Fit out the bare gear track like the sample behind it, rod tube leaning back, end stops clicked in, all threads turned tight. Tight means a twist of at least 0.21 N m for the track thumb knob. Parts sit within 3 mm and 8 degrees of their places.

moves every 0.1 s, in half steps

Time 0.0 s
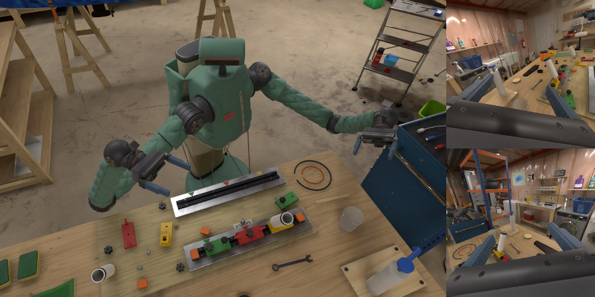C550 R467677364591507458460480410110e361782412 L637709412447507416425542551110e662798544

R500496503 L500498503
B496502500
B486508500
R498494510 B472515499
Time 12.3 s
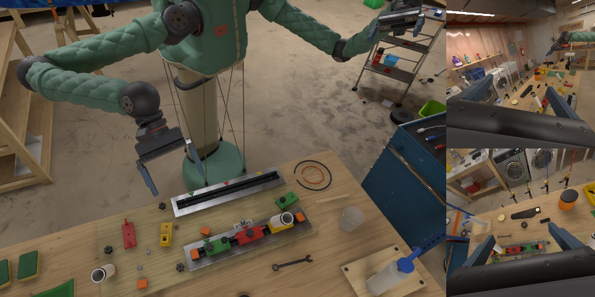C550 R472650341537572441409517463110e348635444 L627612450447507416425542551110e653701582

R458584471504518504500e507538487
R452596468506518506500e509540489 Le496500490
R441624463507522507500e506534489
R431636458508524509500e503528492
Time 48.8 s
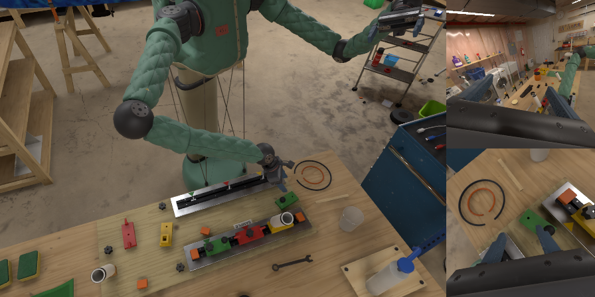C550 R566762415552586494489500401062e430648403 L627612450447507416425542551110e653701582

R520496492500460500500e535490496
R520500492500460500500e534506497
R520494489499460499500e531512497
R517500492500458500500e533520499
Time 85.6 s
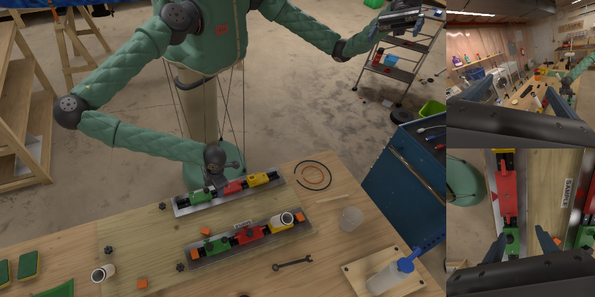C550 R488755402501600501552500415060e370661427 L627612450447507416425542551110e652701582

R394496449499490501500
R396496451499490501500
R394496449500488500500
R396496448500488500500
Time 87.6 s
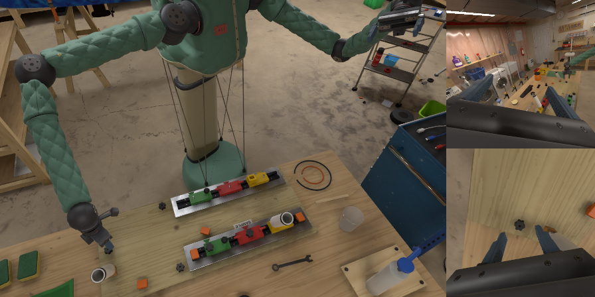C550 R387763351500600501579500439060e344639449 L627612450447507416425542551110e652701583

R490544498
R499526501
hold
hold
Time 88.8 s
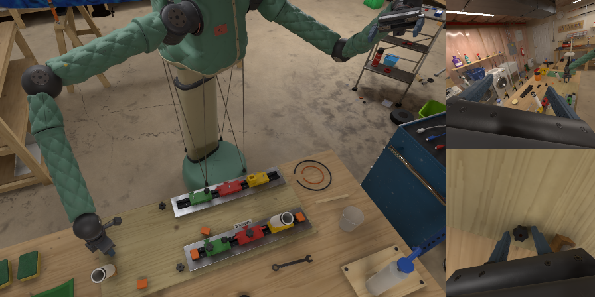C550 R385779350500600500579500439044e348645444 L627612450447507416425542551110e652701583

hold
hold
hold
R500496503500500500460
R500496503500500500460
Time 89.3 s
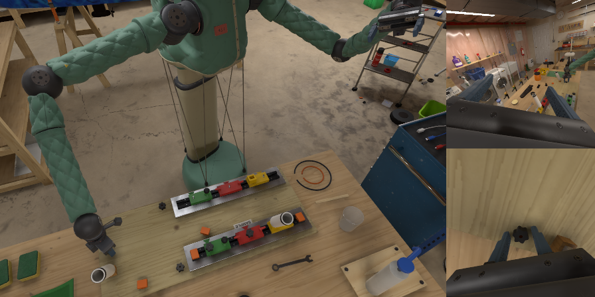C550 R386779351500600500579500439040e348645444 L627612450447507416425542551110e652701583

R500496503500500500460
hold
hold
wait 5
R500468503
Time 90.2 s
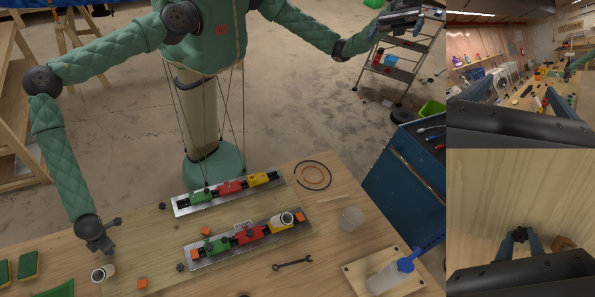C550 R386779351500600500579500439028e348645444 L627612450447507416425542551110e652701583

R501436504
R508408509500496500500
R524400516500490500500
R542412526500480500500e483484520
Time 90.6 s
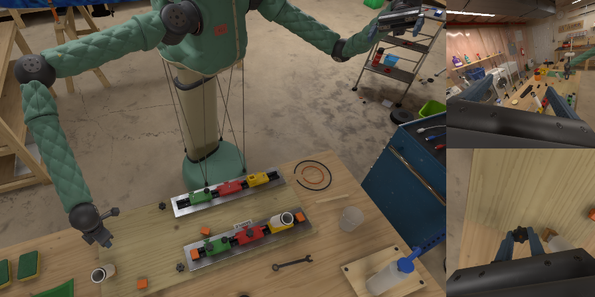C550 R388761352500600500582500443028e343638449 L627612450447507416425542551110e652701583

R562434537500472500500e490496513
R580460545500464500500e500504500
R584482549501462501500e509510489
R590494552501460499500
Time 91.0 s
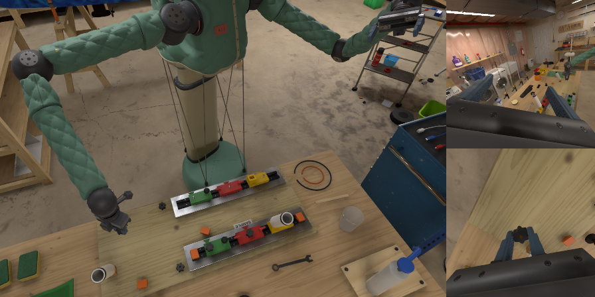C550 R402754360499600500592501462028e341636452 L627612450447507416425542551110e652701582

R589498553501460499500
R589496553500460500500
R590494555500460500500
R590496555500460500500
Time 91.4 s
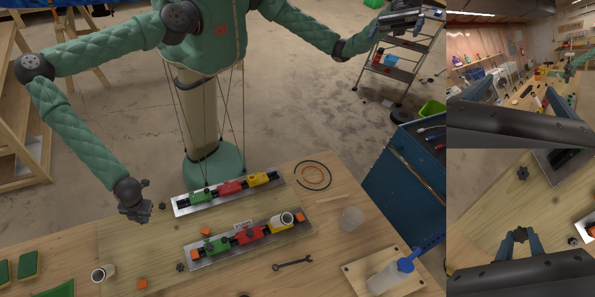C550 R423754371500600500600500493028e343637450 L627612450446507416425542551110e652701582

R591498556501460499500
R590498552501460499500
R590496552500460500500
R589498553500460500500
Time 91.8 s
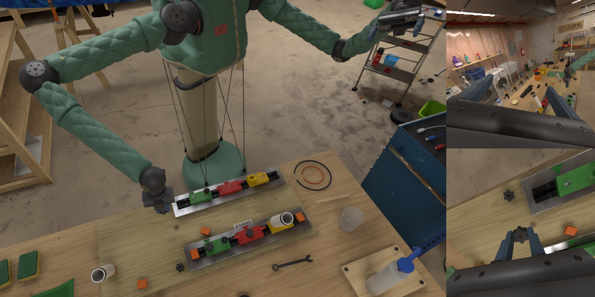C550 R441755382499600500598501522028e346641446 L627612450447507416425542551110e652701582

R589496553500460500500
R591496553500460500500
R587496552500460500500
R590498555501460499500
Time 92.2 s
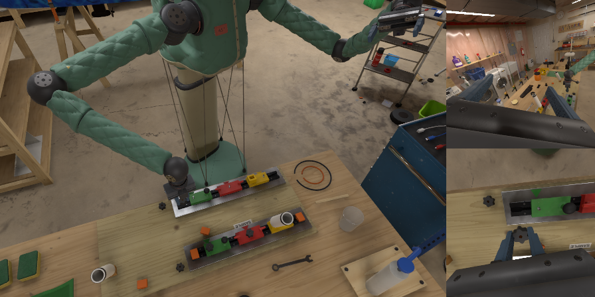C550 R460755392499600500587500549028e352648440 L627612450447507416425542551110e652701582

R590496552501460499500
R590496552500460500500e558542454
R589496553500460500500
R589496550500460500500
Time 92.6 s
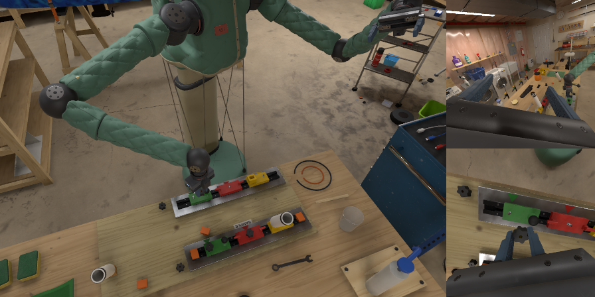C550 R478754402500600500570500571028e361655433 L627612450446507416425542551110e652701582

R590500555500460500500
R590500555500460500500
R589502553500460500500
R582514549500462500500
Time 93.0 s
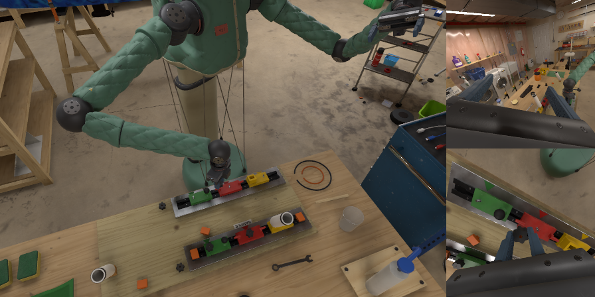C550 R497756413499600500547500588028e374663425 L627612450447507416425542551110e652701582

R570528543499468499500
R545536529499480499500
R521536516500490500500
R506524506
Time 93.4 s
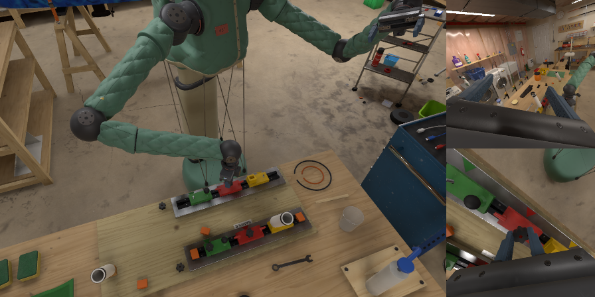C550 R505763417499600500535500594028e383671421 L627612450446507416425542551110e652701582

hold
hold
R499496504
hold
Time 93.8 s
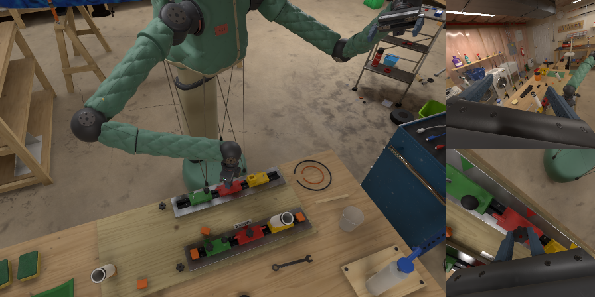C550 R505764417499600500535500594028e384671421 L627612450447507416425542551110e652701582

R500502503
R501506501
R501508501
R501508501
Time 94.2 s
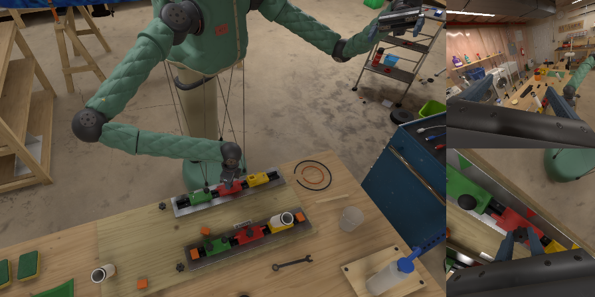C550 R505766417499600500535500594028e384672421 L627612450447507416425542551110e652701582

hold
hold
hold
R500502503
R500506503
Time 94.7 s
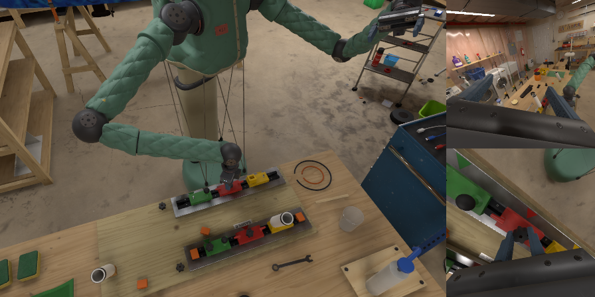C550 R505766417499600500535500594028e384673421 L627612450447507416425542551110e652701582

R500508503
R500504503499506499500
R500500503499544499500
R500500503500584500500e511512497
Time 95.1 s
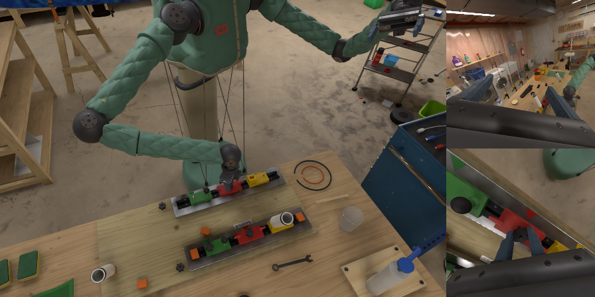C550 R505768417500600500546500589028e384673421 L627612450446507416425542551110e652701582

R500500503500606500500
R500500503500610500500
R500500503500612500500
R500500503500612500500
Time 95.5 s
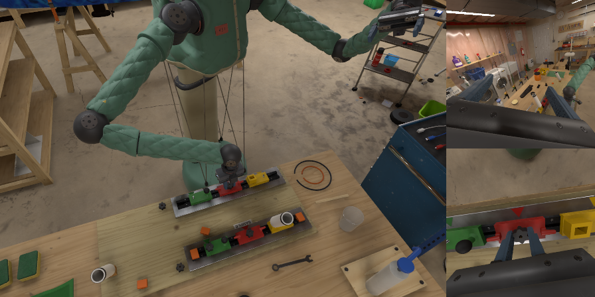C550 R505768417500600500595500532028e384675422 L627612450447507416425542551110e652701582

R500500503499612499500e510512499
R499500504499614499500
R497500503500614500500
R497500503500612500500
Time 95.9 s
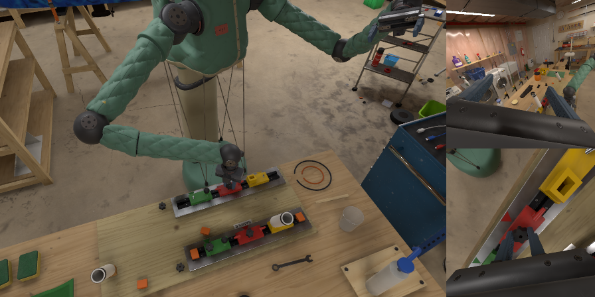C550 R505768417501600500593499464028e383677423 L627612450446507416425542551110e652701582

R499500504499612501500
R499500504499610501500
R499500504500614500500
R497500503501612499500e511516500
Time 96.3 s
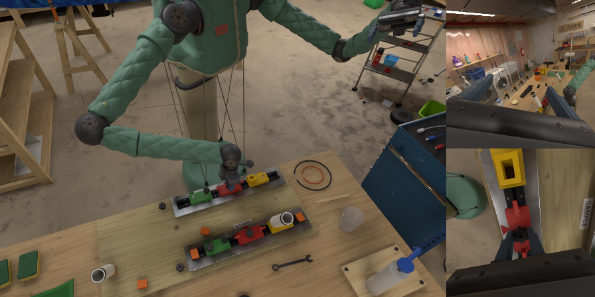C550 R505768417500600500530499405028e383679424 L627612450446507416425542551110e652701582

R497500503500610500500
R499500504501612501500
R499500504501614501500
R499500504500614500500
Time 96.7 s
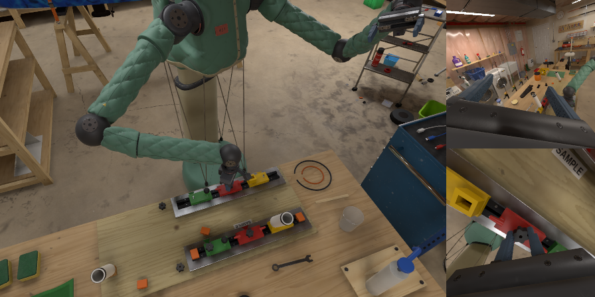C550 R505768417500600500454500411028e382681425 L627612450446507416425542551110e652701582

R497500506500612500500e510518502
R497500506500612500500
R497500506501612501500
R499500504501610501500
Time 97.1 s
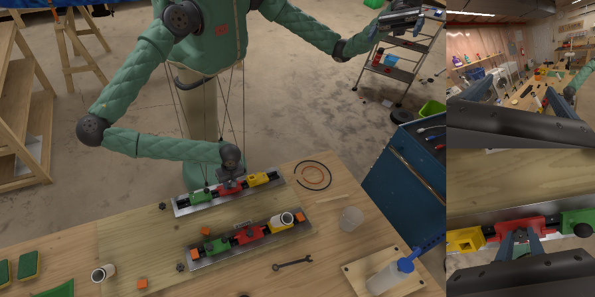C550 R505768417500600499404500471028e382684426 L627612450447507416425542551110e652701582

R500500506501612501500
R500500506500610500500e510520502
R500500506500610500500
R500500506501614499500
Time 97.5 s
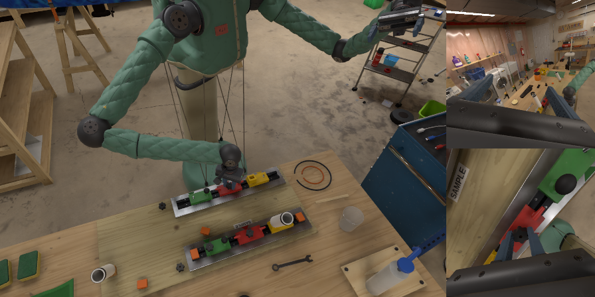C550 R505768417500600499412500548028e381686427 L627612450446507416425542551110e652701582

R500500506501612499500
R500500506500606500500
R500500506501566501500
hold
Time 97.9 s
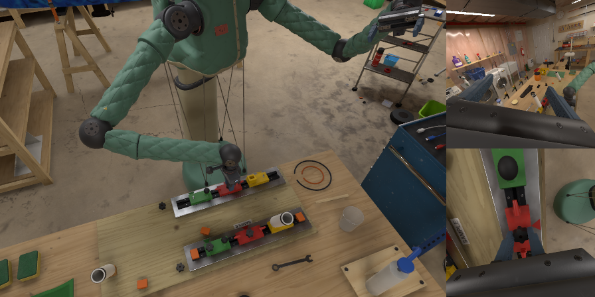C550 R505768417500600499461500592028e381690428 L627612450447507416425542551110e652701582

R499500504501504499500
hold
R499500504500500500500
R499500504501500501510
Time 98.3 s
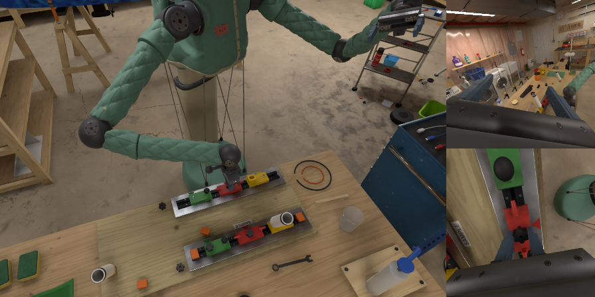C550 R505768417500600500463500593028e381689429 L627612450447507416425542551110e652701582

hold
hold
hold
R500496503500492500500
